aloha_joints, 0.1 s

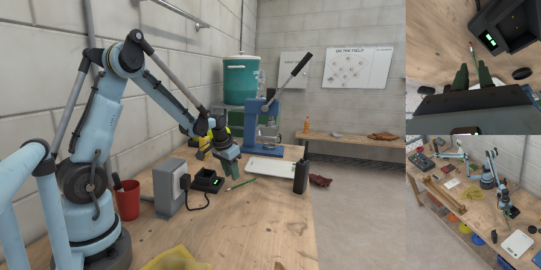R joints -22 27 133 -3 70 10, 440 161 63, 34 7 -94, -21 98 0, 26. Camera 66 -458 412, 38 88 -28, 92 -39 0
[-0.376, 0.464, 2.322, -0.060, 1.218, 0.175, 0.27]

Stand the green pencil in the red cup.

[-0.379, 0.471, 2.339, -0.066, 1.207, 0.175, 0.27]
